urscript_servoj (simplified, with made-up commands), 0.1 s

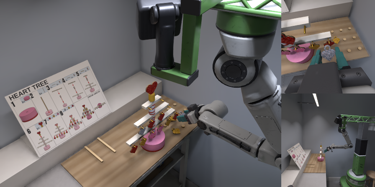R joints -9 -42 24 127 9 -36 3, 591 -229 143, 76 -21 -62, -21 -97 8, 43. Torso joints 602. Base. Camera 169 640 962, 50 -64 -58, -81 -59 -4
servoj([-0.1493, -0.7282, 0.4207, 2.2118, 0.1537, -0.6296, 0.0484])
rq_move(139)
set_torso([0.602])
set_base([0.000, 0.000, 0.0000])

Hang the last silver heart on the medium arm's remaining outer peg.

servoj([-0.0689, -0.7467, 0.3501, 2.1688, 0.1517, -0.3934, 0.0227])
rq_move(155)
